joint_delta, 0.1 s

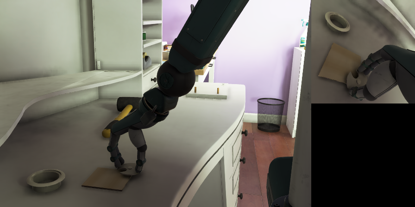R joints -69 26 121 -4 0, 230 492 26, 0 0 -100, 36 93 0, 41, tips 15 18 124, 21 72 125, 4 75 125. Torso joints 482. Camera -440 272 351, 94 22 -25, 23 -97 0

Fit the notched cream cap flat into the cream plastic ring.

R499472512515501485t501509499i499495499m500497499
